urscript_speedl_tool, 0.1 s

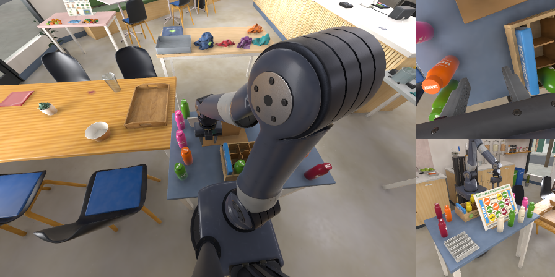R 2 561 345, 2 100 -1, 100 -2 8, 52. Base. Head -6 57. Camera 1602, 0 84 54, 100 0 0

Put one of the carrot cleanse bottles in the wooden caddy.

speedl(in_tool([-0.012, -0.225, 0.019, 0.00, 0.00, 0.00]), a=5)
rq_move(135)
set_base([0.000, 0.000, 0.00])
set_head([0.00, 0.00])
